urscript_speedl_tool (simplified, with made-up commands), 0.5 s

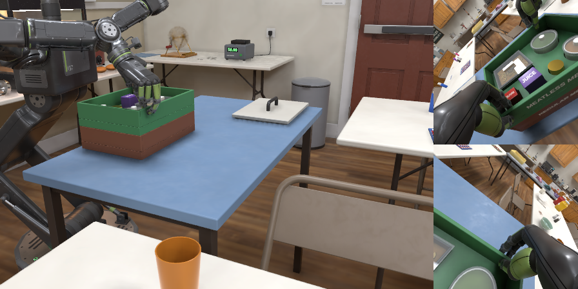R -190 278 1066, 3 100 0, 89 -3 -45, 2, tips 14 38 124, 24 55 126, 4 55 125, -10 43 56, -22 41 51. L -285 281 1345, 4 100 1, -89 3 45, 2, tips 15 -35 124, 24 -52 125, 5 -52 125, -10 -43 56, -22 -42 51. Base. Camera 417, 0 34 94, 100 1 0

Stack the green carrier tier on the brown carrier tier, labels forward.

right: speedl(in_tool([0.000, 0.001, -0.010, 0.00, 0.00, 0.00]), a=5)
right: rq_move(183)
right: set_thumb([-0.001, -0.063, 0.016])
right: set_index([0.006, 0.056, 0.007])
right: set_middle([0.000, 0.049, 0.011])
right: set_ring([0.000, -0.001, 0.008])
right: set_little([0.001, -0.004, 0.010])
left: speedl(in_tool([0.000, -0.003, -0.013, 0.00, 0.00, 0.00]), a=5)
left: rq_move(182)
left: set_thumb([-0.002, 0.065, 0.017])
left: set_index([0.006, -0.048, 0.008])
left: set_middle([0.000, -0.046, 0.012])
left: set_ring([0.000, 0.006, 0.006])
left: set_little([-0.001, 0.000, 0.004])
set_base([0.000, 0.000, 0.000])
